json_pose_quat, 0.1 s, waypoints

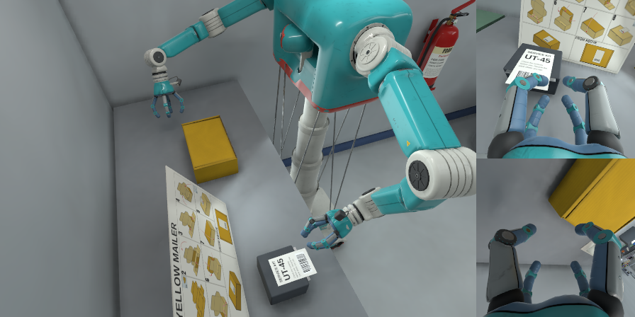R 564 -182 147, 2 48 -88, 11 87 48, 79, tips 0 -46 123, 46 0 123, 0 46 123, -46 0 123. L 277 481 98, 92 1 -38, 32 -57 76, 34, tips 0 24 123, 24 0 123, 0 -24 123, -23 0 123. Base. Camera 545 787 891, -16 -64 -75, -95 31 -6
{"right": {"position": [0.564, -0.182, 0.147], "rotation": [0.002, -0.054, -0.967, -0.249], "gripper": 0.079, "thumb": [0.000, -0.046, 0.123], "index": [0.046, 0.000, 0.123], "middle": [0.000, 0.046, 0.123], "ring": [-0.046, 0.000, 0.123]}, "left": {"position": [0.277, 0.481, 0.098], "rotation": [0.253, 0.734, 0.391, 0.494], "gripper": 0.034, "thumb": [0.000, 0.024, 0.123], "index": [0.024, 0.000, 0.123], "middle": [0.000, -0.024, 0.123], "ring": [-0.023, 0.000, 0.123]}, "base": [0.000, 0.000, 0.000]}

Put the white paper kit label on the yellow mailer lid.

{"right": {"position": [0.565, -0.182, 0.146], "rotation": [0.005, -0.048, -0.967, -0.248], "gripper": 0.080, "ring": [-0.047, 0.000, 0.123]}, "left": {"position": [0.269, 0.524, 0.090], "rotation": [0.237, 0.738, 0.298, 0.557], "ring": [-0.024, 0.000, 0.123]}}
